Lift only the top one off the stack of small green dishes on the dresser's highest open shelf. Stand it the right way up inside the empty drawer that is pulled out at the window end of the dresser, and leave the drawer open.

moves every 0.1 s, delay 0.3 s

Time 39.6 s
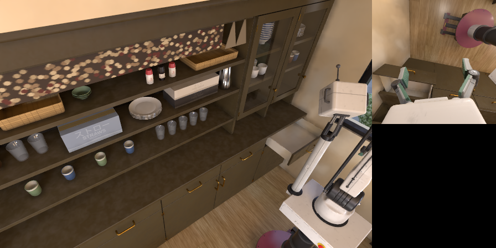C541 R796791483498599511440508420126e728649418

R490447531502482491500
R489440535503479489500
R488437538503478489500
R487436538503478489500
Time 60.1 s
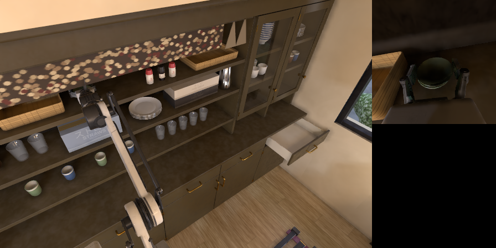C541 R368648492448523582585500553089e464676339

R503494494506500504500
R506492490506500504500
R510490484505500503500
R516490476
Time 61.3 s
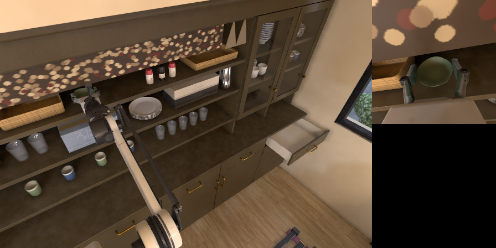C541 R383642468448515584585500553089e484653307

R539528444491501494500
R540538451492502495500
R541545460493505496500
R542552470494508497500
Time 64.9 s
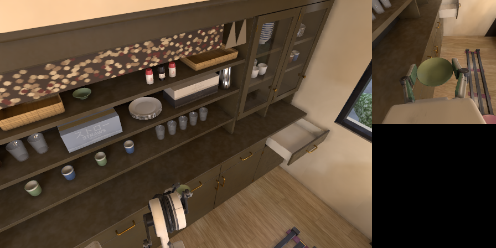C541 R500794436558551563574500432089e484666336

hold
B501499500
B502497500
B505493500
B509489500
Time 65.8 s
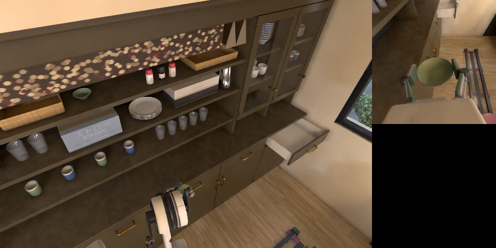C541 R504794438559551562573500432089e488667339

B523471500
B525468500
B528465500
B530462500
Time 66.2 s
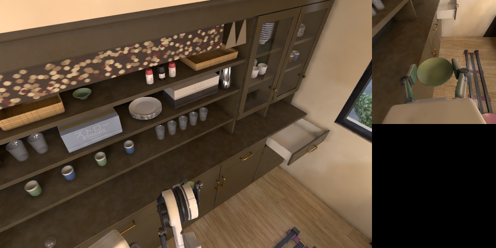C541 R514794445559551562573500432089e499667346

B532459500
B535457500
B537454499
B538451499
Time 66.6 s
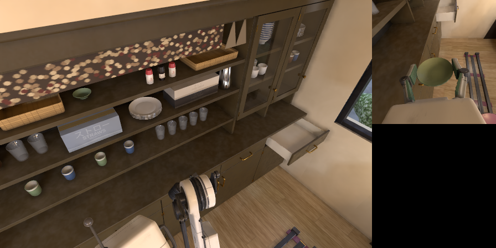C541 R530794455559551562573500432089e516667357

B540449500
B542447500
B543445500
R501499500 B545444500
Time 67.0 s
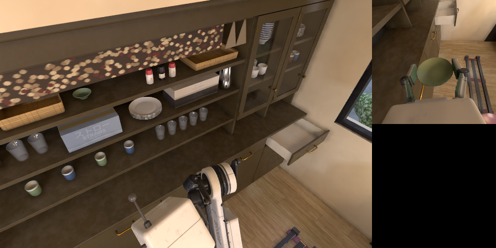C541 R552794469559551562573500432089e538667371

B546443500
B546441500
B547440500
B548440500
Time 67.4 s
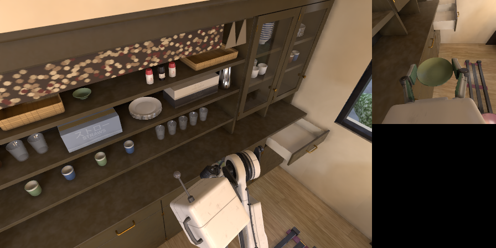C541 R576794485559552562573500432089e563667388

B549439500
B549439499
B549439499
B548439500
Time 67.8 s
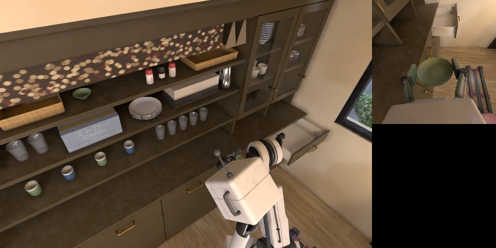C541 R603794503559552562573500432089e590667405

B548439500
B548440500
B547441500
B546442500
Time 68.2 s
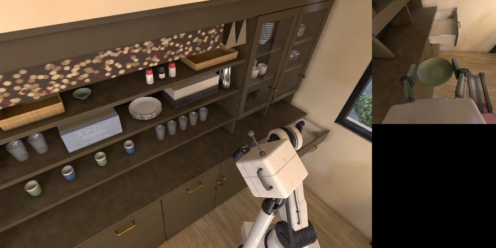C541 R631794520559551562573500431089e618667423

B545444500
B544445500
B542447500
B541449499
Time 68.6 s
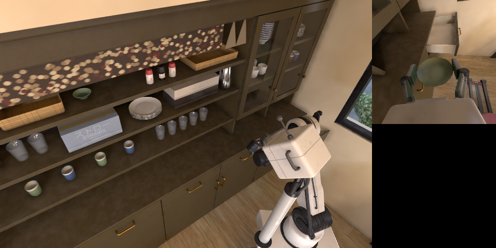C541 R658794537559551562573500431089e644667440

B539451499
B537453500
B535456500
B533459500
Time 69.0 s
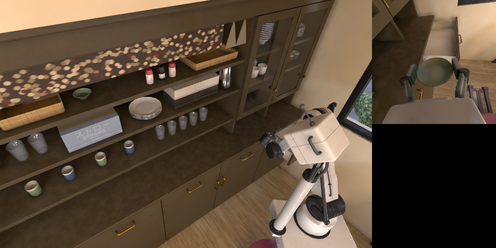C541 R681794553559552562573500431089e668667455

B531461500
B529464500
B526467500
B523471500
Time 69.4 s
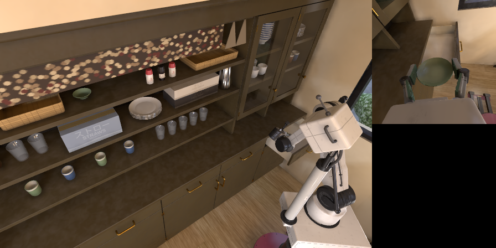C541 R701794566559552562573500431089e686667468

B521474500
B518477500
B515481500
B513485500
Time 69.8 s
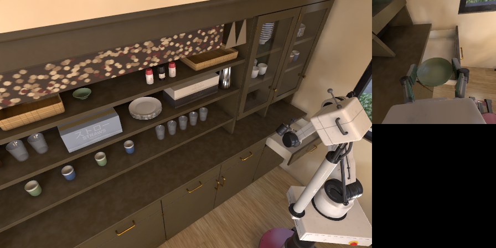C541 R716794575559552562573500431089e700667476

B510488500
B506492500
B503496500
hold
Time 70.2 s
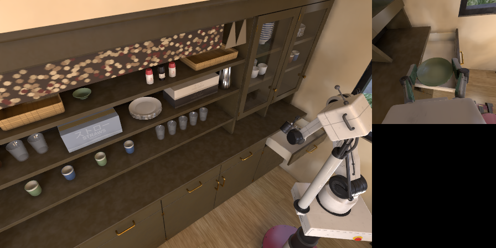C541 R724794581559552562573500431089e707667481

hold
hold
hold
hold
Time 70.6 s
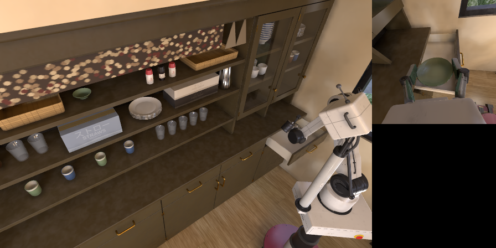C541 R725794581559551562573500431089e709667482

hold
R509505508500502500500
R519512518500504500500
R531521530499506501500
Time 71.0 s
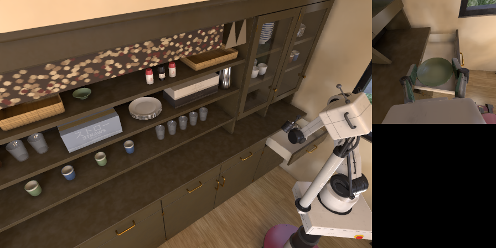C541 R725794581559551562573500431089e709667482

R538528537499507501500
R542534540499508502500
R543538540499509501500
R543541539499509501500
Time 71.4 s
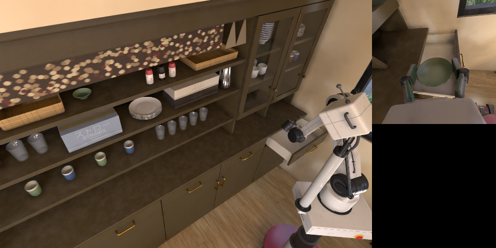C541 R733800589562552559569500427089e711672490

R542544537499509501500
R541547534499509502500
R539550531499509502500
R538553527499509502500
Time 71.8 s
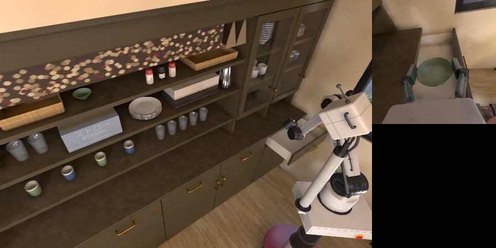C541 R748813601567553552561500421089e716684504

R536556525499509502500
R534558522499508502500
R531560521499508502500
R527562518499507501500
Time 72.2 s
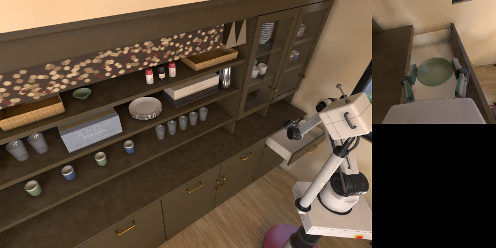C541 R761830611571555544553500415089e721701517

R524563515499506501500
R519560512
R514554509
R509544506
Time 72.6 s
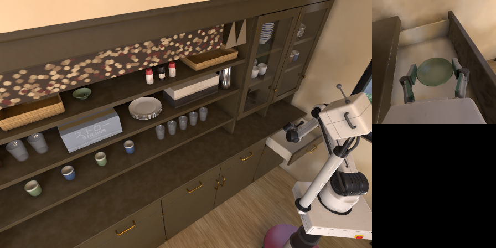C541 R771850617574557537545500411089e726720527

R506534504
R503521502
R501510500
hold
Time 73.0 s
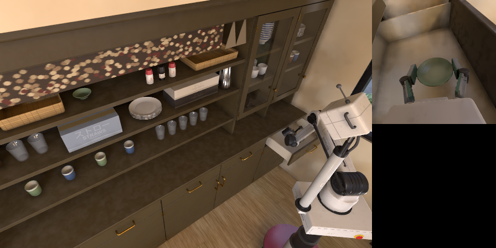C541 R775865619574557536544500410089e728735531

hold
hold
hold
R500502500
R500504500
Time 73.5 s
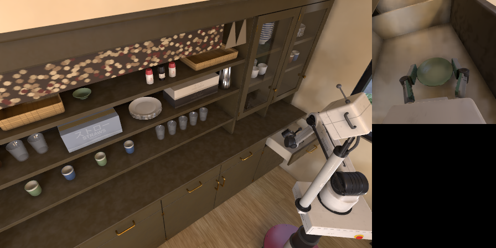C541 R775868619574557536544500410089e729737532

R500506500
R500506500
R500507500
R500507500
R500500500
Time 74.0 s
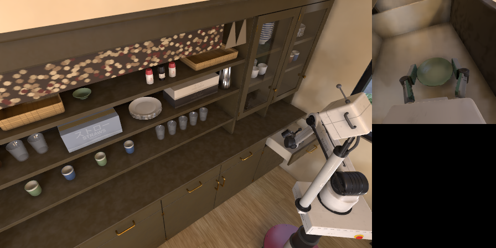C541 R775870619574557536544500410089e729739532

hold
R501499501
hold
hold
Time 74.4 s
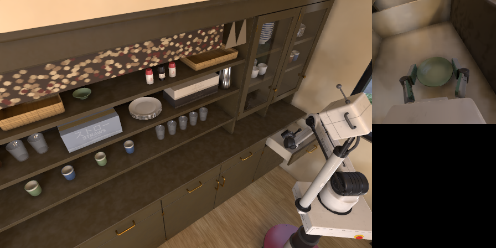C541 R775870619574557536544500410089e729739532

hold
R498501499
R496503498
R494505497
R494506497
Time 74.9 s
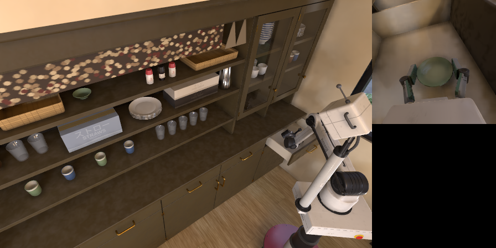C541 R775870619574557536544500410089e729739532

hold
R498503499
hold
hold
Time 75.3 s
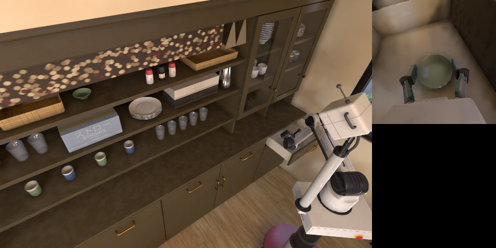C541 R773871618574557536544500410089e727740532

R500500500
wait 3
R500500500500500500537
hold
hold
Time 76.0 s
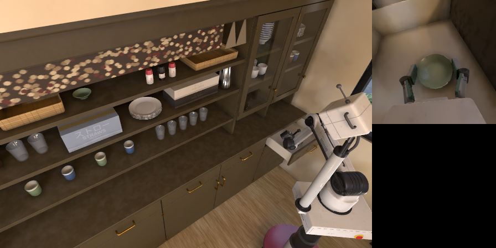C541 R773871618574557536544500410089e727740532

hold
hold
hold
R500497500
